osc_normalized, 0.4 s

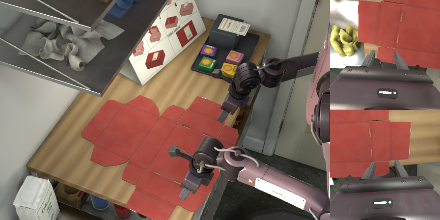R 368 -146 906, 28 -4 -96, -9 -100 1, 56. L 397 172 900, 26 -1 -97, -10 -99 -2, 56. Base. Camera 206 915 2135, 22 -62 -76, -94 -33 0

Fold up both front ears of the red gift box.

[-0.172, 0.059, -0.327, -0.023, 0.304, -0.086, -0.01, -0.067, 0.041, -0.300, 0.078, 0.273, -0.053, -0.02, 0.000, 0.000, 0.000]
